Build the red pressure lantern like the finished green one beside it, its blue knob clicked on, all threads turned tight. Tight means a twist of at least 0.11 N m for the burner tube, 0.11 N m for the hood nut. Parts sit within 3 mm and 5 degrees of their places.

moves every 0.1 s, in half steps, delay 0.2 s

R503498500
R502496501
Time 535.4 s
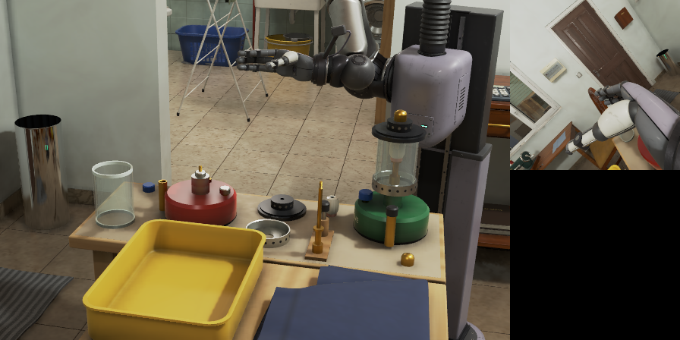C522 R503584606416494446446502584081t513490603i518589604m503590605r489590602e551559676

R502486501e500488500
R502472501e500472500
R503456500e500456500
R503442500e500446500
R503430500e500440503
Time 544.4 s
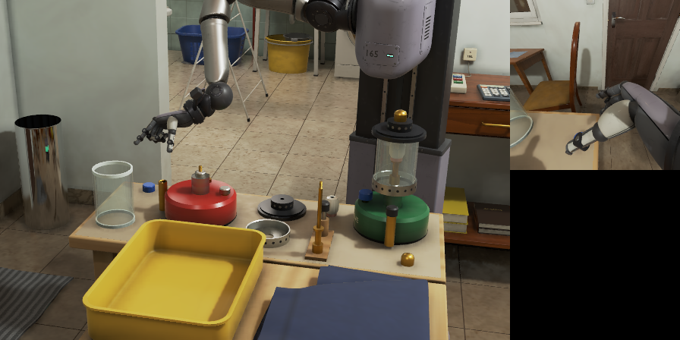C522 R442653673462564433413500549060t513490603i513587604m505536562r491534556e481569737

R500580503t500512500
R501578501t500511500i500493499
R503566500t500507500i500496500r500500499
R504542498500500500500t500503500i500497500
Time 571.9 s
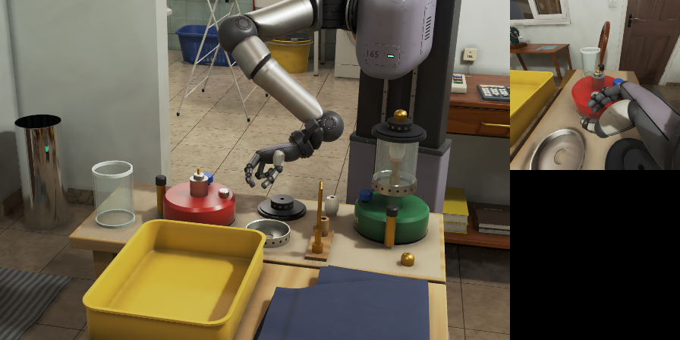C522 R506658619465565433411499546018t513526603i520556605m505556604r491534554e495588671

R480540477t499495501i500502501m500501501
hold
hold
Rt500498501
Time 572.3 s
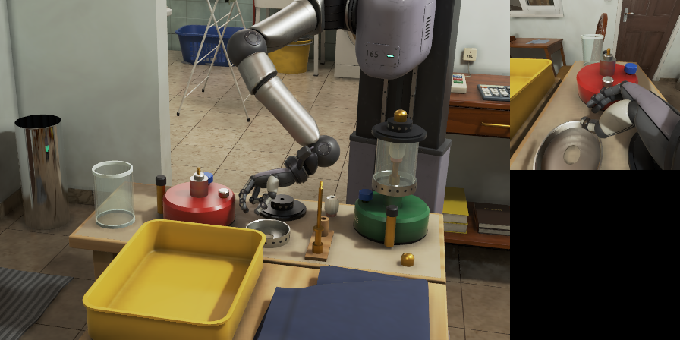C522 R502667614462567436413500550020t513524604i520557605m505556605r492534555e498593669

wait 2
R500514497t500503500i500499500m500499500
R500532494t501510498i500495499m500496499r500500499
R498542493t500504499i500498500m500499500r500500501
R498542493t501510497i500495499m500495499r500500499
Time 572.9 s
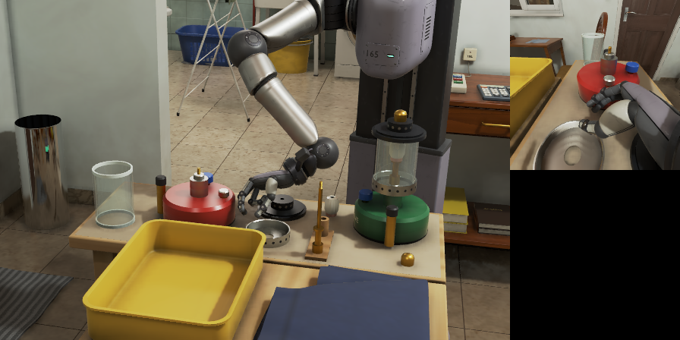C522 R502668614463567435413500550020t513523605i519556605m505556605r492534555e499594668

R498530496t500496501i500500501m500500501r500500501
hold
hold
Ri500501500
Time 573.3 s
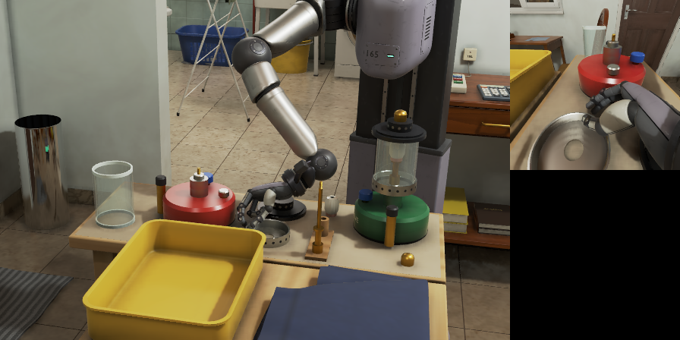C522 R501675613463567436413500550012t513529603i520553605m505553605r492534555e501597667

hold
hold
Rt500505500i500494500m500495500
hold
Rt500505500i500494500m500494500
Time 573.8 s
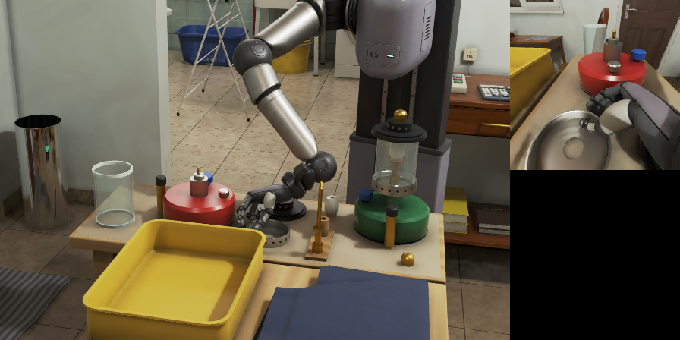C522 R501675613463567435413500550016t513525605i520553606m505553606r492534556e501597667

Rt500505500i500493500m500494500
Rt500504500i500494500m500494500
Rt500505500i500494499m500494500
Rt500505500
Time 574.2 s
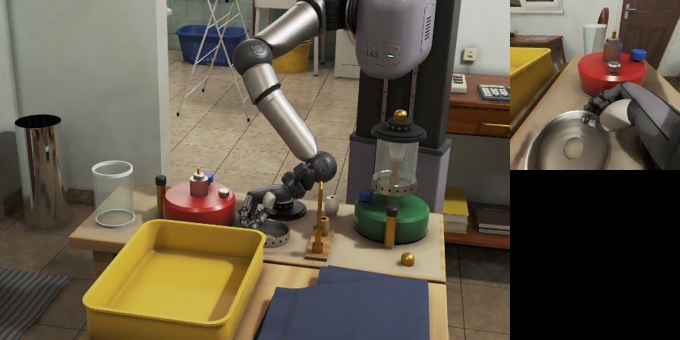C522 R501675613463567435413500550002t513531605i520545606m505546606r492534556e501597667

Rt500505498i499496498m500498498
Rt501513494i498492497m499494496r500500498
Rt502521490i497489495m499491494
Rt503522489i497488495m499490494r500500497
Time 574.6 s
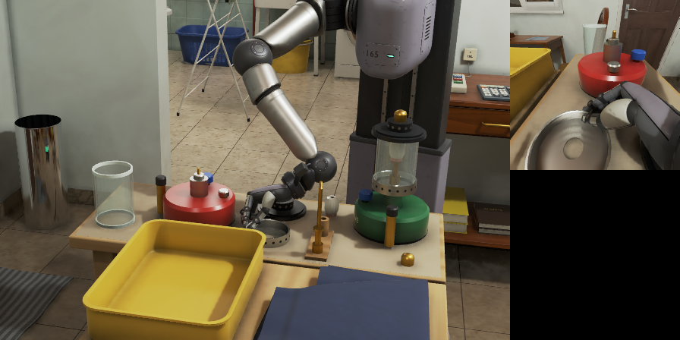C522 R501675613463567435413500550000t513533605i520543605m505543605r492534555e501597667

Rt503521490
R503498500r500500498
Rr500500498
Rm497491495r500500498
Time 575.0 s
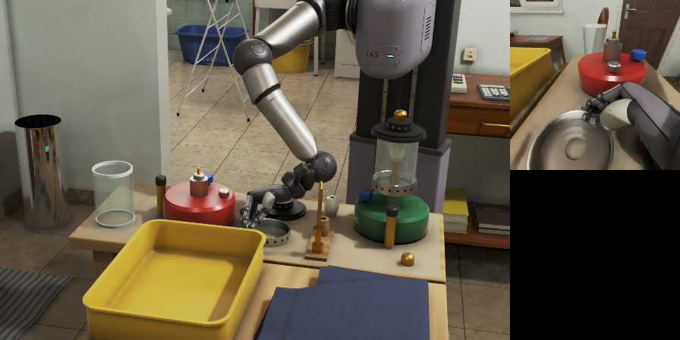C522 R501675613463567435413500550000t514534604i523541605m507543605r492534552e501597667

R503498500
Rr500500498
hold
R503498500
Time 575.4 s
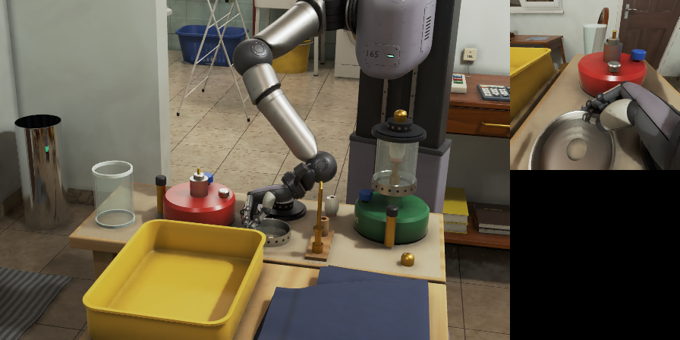C522 R501675613463567435413500550000t513534604i523541605m505543605r492534550e502597667

Rt503521490i494489495r500501498
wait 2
R501480501
R500458503i493488495r500501499
R493430507500498500500
R485410516501496499500
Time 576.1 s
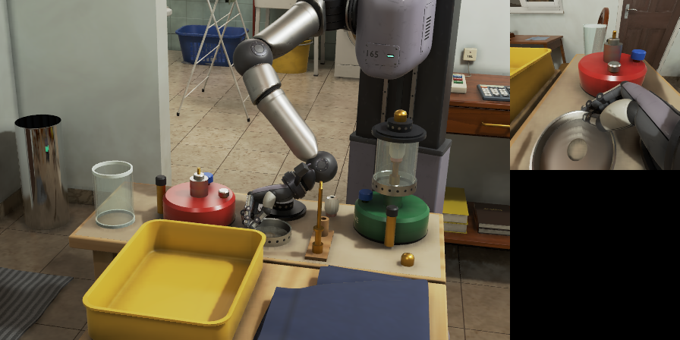C522 R501674612463567435413500550000t513534604i523541605m504543605r492535548e501596667

R470394530501492499500
R457388542500490500500t506522489i495491495m500490494e431420570
R440394554500488500500
R428404562500488500500
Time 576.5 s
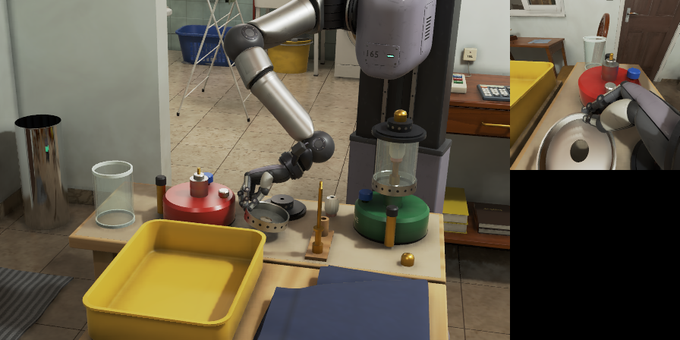C522 R499662614464567435412500548000t512533604i521539604m504543605r492536547e495588671

R417416562500488500500t506522490i500491496m497491495
R407426561500490500500
R395438553500490500500
R389452545500490500500t505523490i497489495m501491495
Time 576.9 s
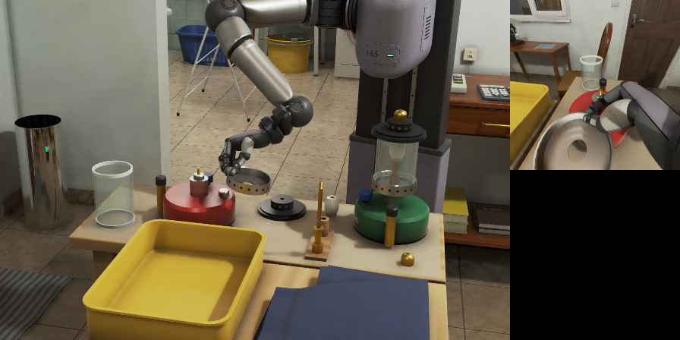C522 R486645625470567433409500541000t512533604i518541605m504543604r492536547e482573692

R394476533500490500500
R406500526499490501500
R437522516i493488494m503491495
R468532509e498518517
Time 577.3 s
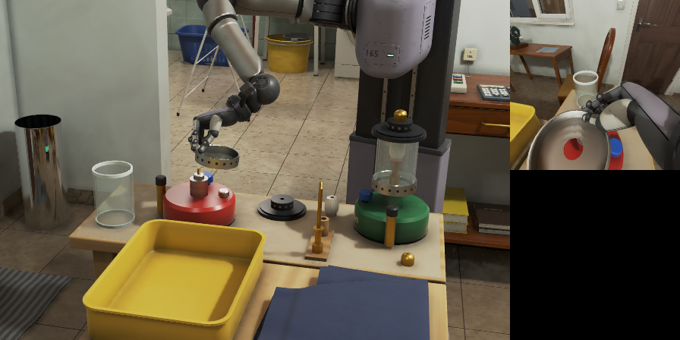C522 R469638631474567431407500536000t514533604i522540605m501542604r492536547e478570711

R489528503
R497516500500500500500
hold
R503500500
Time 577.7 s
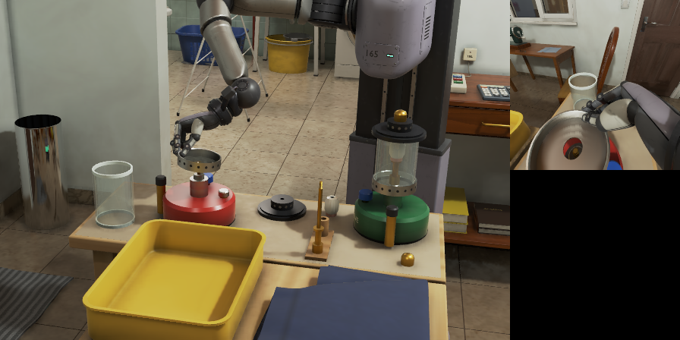C522 R462643633475567430406500534000t513533604i521541605m502542604r492536547e478572713

Rt503523489
hold
hold
R501500501501500496500
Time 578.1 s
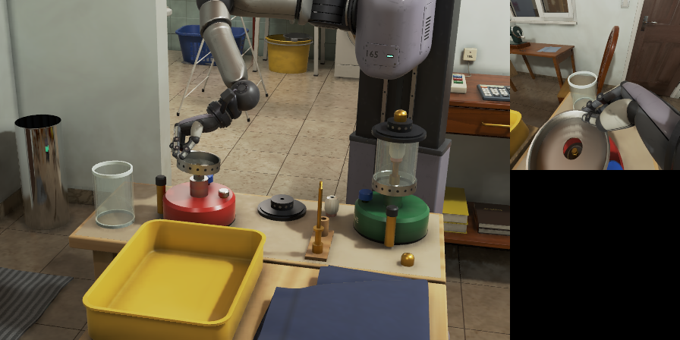C522 R462643633475567430406500534000t513533604i521541605m502542604r492536547e478572713

R501502501502500489500t503523489i494486493m502490494
R499506501503500484500
R499508501505500483500i495487493m501491495
R499514501503500484500t503523489i496488494m499496498
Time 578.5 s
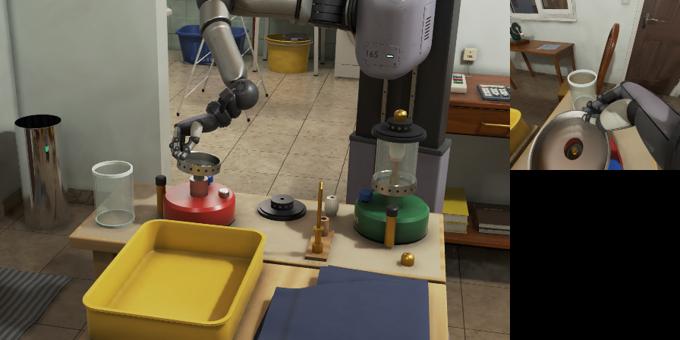C522 R462644633478569431406504534000t513533604i520540605m506542604r492536547e478572714

R501516501502500489500i497489495m498497499
R501520501
R503522500t505523489m498492497
R503524500i497489495m499490495
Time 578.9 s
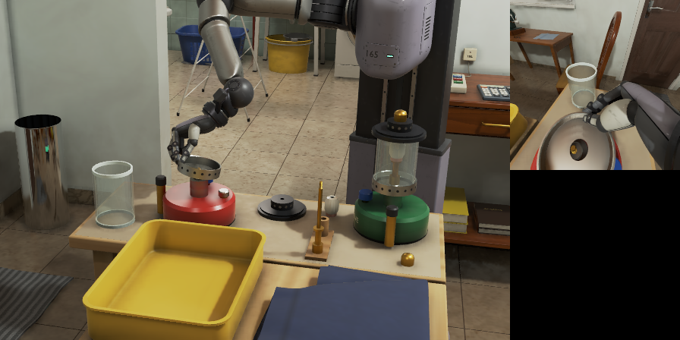C522 R462646633483571432406510534000t511534604i519540605m506545605r492536547e478572714

R503522500
R503516500
Ri494486493m497493496
hold
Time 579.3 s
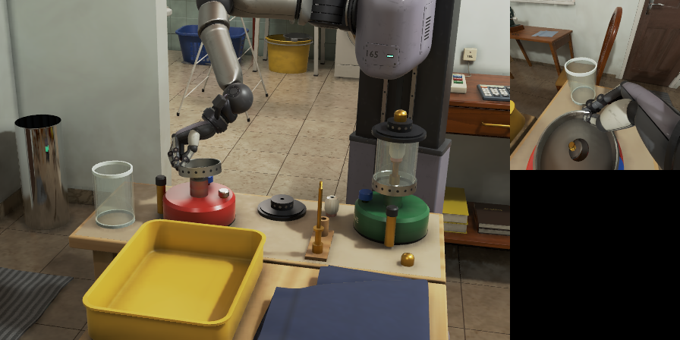C522 R462650633483571432407510534000t513534604i522541605m507543605r492536547e478573712

hold
Rt504522490m499492496
hold
hold
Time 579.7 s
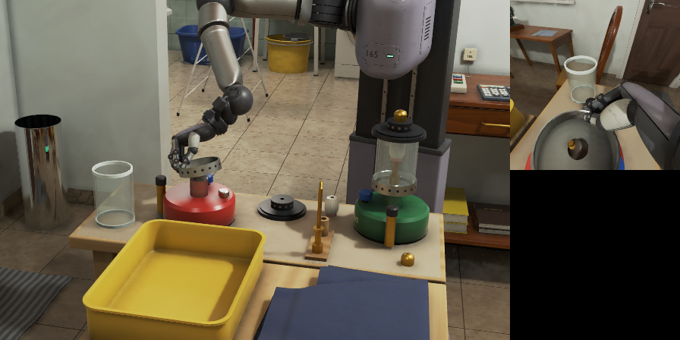C522 R462650633483571432406510534000t513534604i521542606m506543605r492536547e478573712

R501492499
R500484494
R498482490
R495482487
R495488490
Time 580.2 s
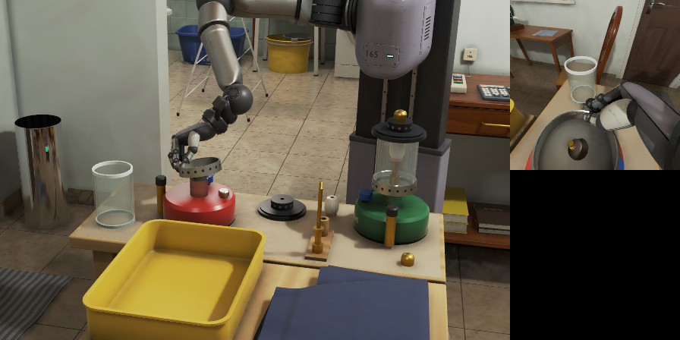C522 R462649633483571432406510534000t513534604i521541605m507544605r492536547e478572712

hold
Rt506522489i495488494
hold
hold
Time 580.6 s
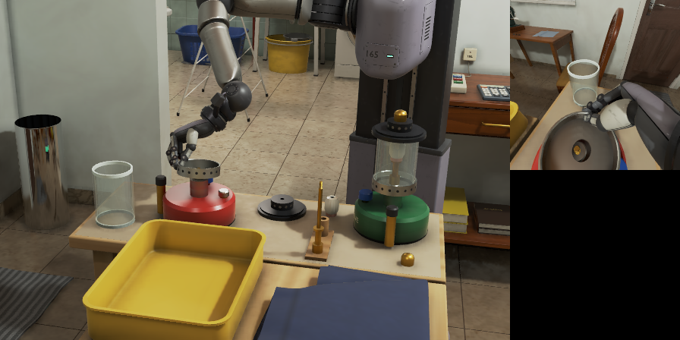C522 R461648632483571432406510534000t512534604i520540605m507544606r492536547e478572712

hold
R501498499503500500500t507522489i494488493m497490494
R503498497504500498500
R503498497507500498500
